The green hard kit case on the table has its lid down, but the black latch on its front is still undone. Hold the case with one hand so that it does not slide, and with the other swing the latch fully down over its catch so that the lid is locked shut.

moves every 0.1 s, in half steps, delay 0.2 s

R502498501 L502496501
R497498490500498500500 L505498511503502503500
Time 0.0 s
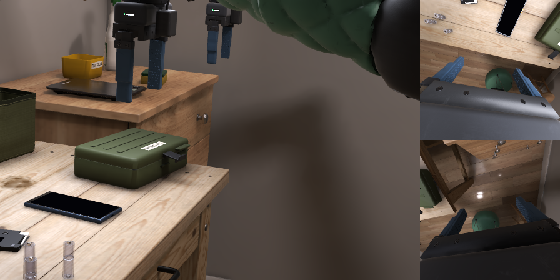C514 R510553659500600500527500596110e624515712 L480547503500600500527500596110e555509402

R487502472500496500500 L509502529506506506500
R473506447500492500500 L514510552510510512500
R460510424500488500500 L520516578515514516500
R454512412500486500500e424502444 L523518589519518519500e481514520
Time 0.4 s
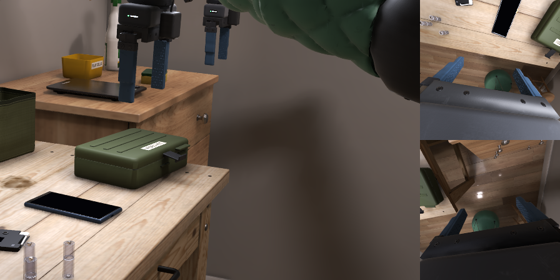C514 R508554655500600500525500597110e622515711 L481547507497600503530498595110e555510402

R453514408501486502460e423500440 L525518595520520519460e480512525
R456512411501488502500e424506437 L525518595520518519460e479518525
R456516411500486500500e425512433 L525522595521518521460e477524526
R454518412498486501500e426514431 L524524593521518521460e477526526
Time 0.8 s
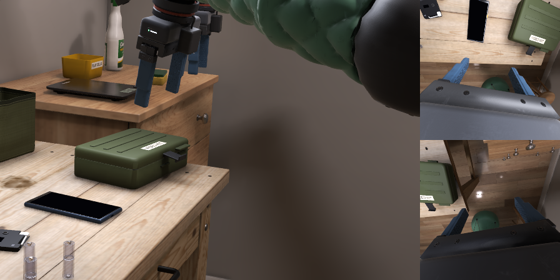C514 R497557635500600501515499599094e608514701 L485552527485597518543490590078e553512405

R453520410498486501500e427516426 L527526594521518521460e475532527
R455520414501486502500e431518425 L526530590520518519460e474532531
R457524413501486502500e432520422 L526534590520518519470e475534533
R457530415501488502500e436524421 L524540585521518521500e476540530
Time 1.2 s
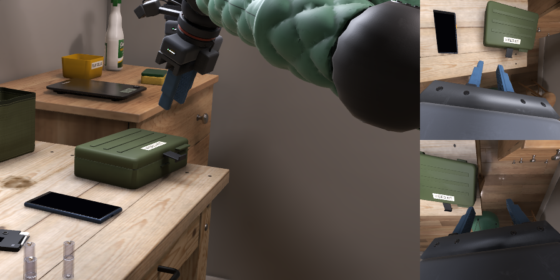C514 R486562615501600500504500600070e594515687 L490558547474590535557485581030e549516409

R456534417499486502500e439528418 L523546583519520521500e473548529
R460540424498486501500e445532423 L519552569519518519500e480552523
R469544440500488500500e455534434 L516556552518516518500e488552516
R481540460501492502500e469534453 L511548534515512514500
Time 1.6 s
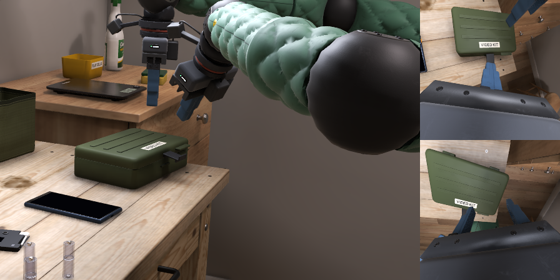C514 R475571595501600500493500600070e579520668 L495570567467578553571484568000e544526415

R491534478501494502500e480528469 L508536519509508510500
R498522494 L504518507506504505500
L503504503503502503500
hold
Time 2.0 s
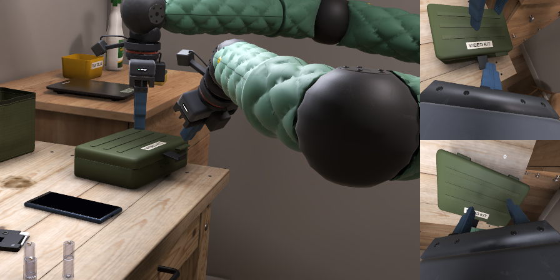C514 R472579588500600501488499599070e576523662 L496579571465571561577484562000e543532415

hold
hold
hold
hold
R505494503 L505496503
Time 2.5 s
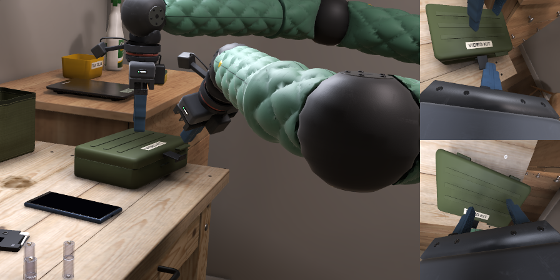C514 R472579588500600501488499599070e575523662 L496579571465571562577484562000e543533415

L505494503
hold
R502496501
hold
R502498501
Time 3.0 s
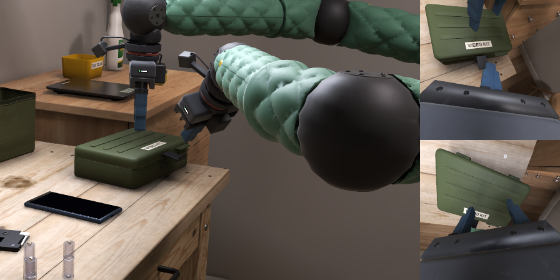C514 R472578589500600501488499599070e576523663 L496578571465571562577484562000e543533415

R502512501
R501526502498500501500
R501532502
R502528501
R504520499
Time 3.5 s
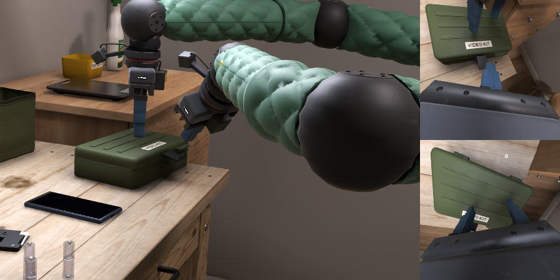C514 R472583589500600500488500599070e576525663 L496578571465571562577484562000e543533415

R502516499
hold
hold
R502516501 L493510504
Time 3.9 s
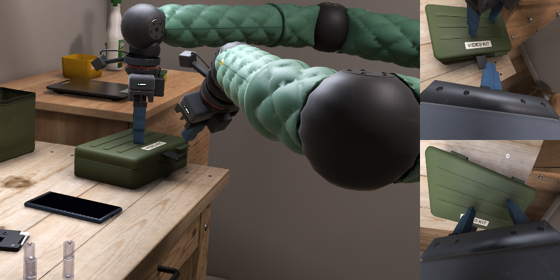C514 R472585589500600499488501599070e575528663 L497578571465570562577485562000e543533415

R502518501 L487518506
L489524505499502498500
L493524504
R502516499 L497526503
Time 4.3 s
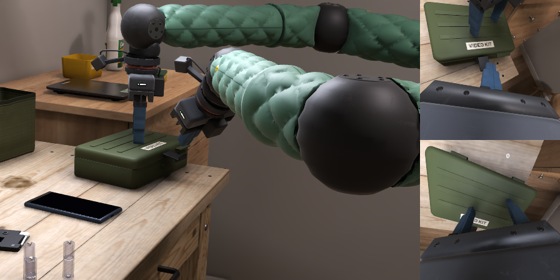C514 R472585589500600499488501599070e575528663 L494582572466571562577484561000e543535416

L499530502
R502514499 L499528502
L499524502
L495522504e493512512
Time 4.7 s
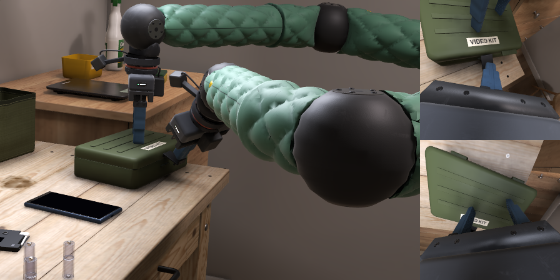C514 R472585589500600499488501599070e575528663 L493588572466571562577484561000e542538416

L494520506e492508515
L494514506
R502514501 L493512504
L493504504
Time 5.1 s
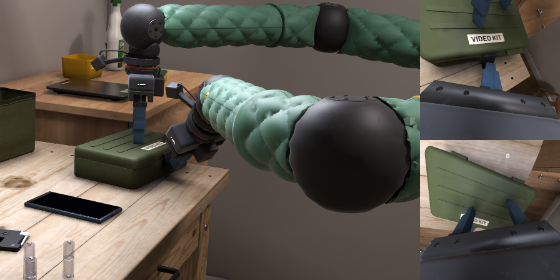C514 R472585589500600499488501599070e575528663 L491594573466571562577484561000e541540418

L495500506
hold
R502514499
L499496502
hold
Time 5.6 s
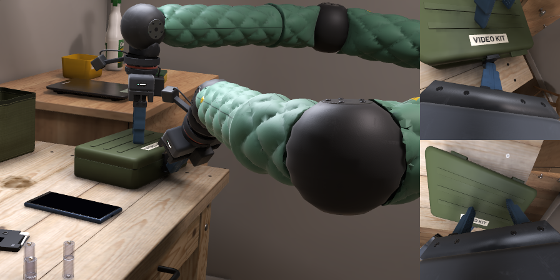C514 R472585589500600499488501599070e575528663 L490595574466571562577484561000e541540419

R504512499 L502494501
R504496499 L515486495
R504476501500500500540 L532470488501500502540
R504438501e493476485 L552446478501500502540
R504408501e495462483 L565426472500500500540
R506406498e494464479 L559420474500500500540
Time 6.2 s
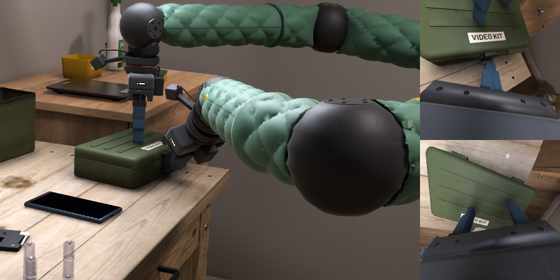C514 R471582589500600500488500599070e576525663 L494591572466571562577484561000e543538414

R504426501 L545430482500500500540
R501448502 L528448489499500498540
R499466502 L517466495498502499539e502482499
R501482502 L508482500
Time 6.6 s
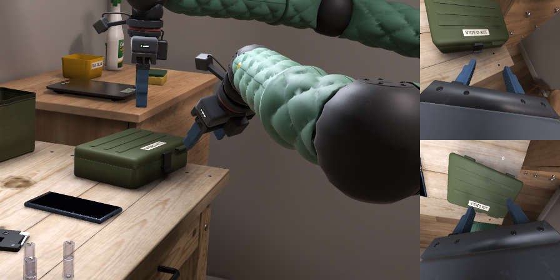C514 R472564589500600499488500599087e576517662 L506575566465570562577484562081e547532408

L504492501500500500500
L504496501
hold
R502496501
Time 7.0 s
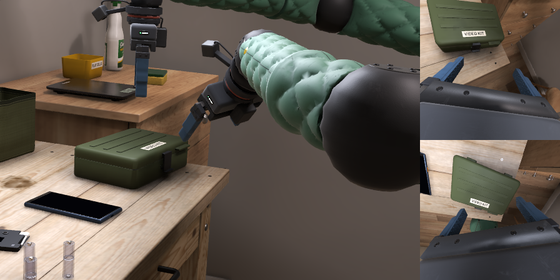C514 R472561589500600499488501599110e576516661 L507572566466571562577484561110e548530408

hold
hold
hold
hold
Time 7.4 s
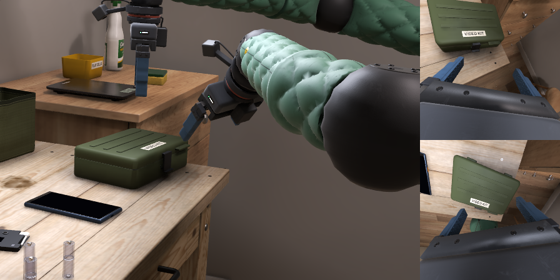C514 R472561589500600499488501599110e576516661 L507572566466571562577484561110e548530408

hold
hold
hold
hold
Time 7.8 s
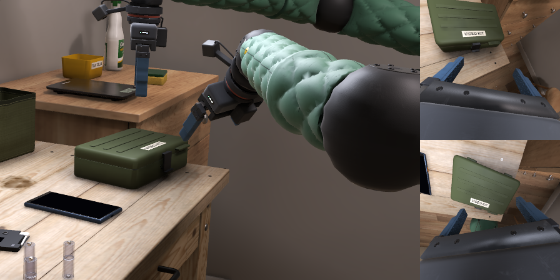C514 R472561589500600499488500599110e576516661 L507572566466571562577484561110e548530408

done
